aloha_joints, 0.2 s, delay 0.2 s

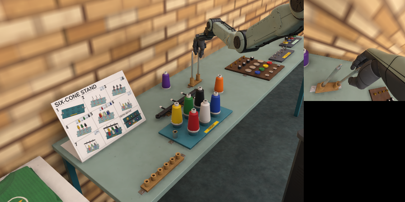R joints 9 50 45 3 -52 -5, 893 -97 1024, 9 -1 -100, 99 -8 9, 25, tips 19 34 149, 31 79 150, 8 78 150, -13 49 79. Torso joints 774. Base. Camera -510 750 1667, 81 -29 -52, -37 -93 -7
[0.155, 0.866, 0.779, 0.061, -0.912, -0.091, 0.22, 0.019, 0.034, 0.149, 0.031, 0.079, 0.150, 0.008, 0.078, 0.150, -0.013, 0.049, 0.079, 0.774, 0.000, 0.000, 0.000]

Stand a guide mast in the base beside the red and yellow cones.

[0.155, 0.866, 0.780, 0.061, -0.912, -0.091, 0.15, 0.019, 0.038, 0.149, 0.031, 0.075, 0.150, 0.008, 0.074, 0.150, -0.013, 0.049, 0.079, 0.774, 0.000, 0.000, 0.000]
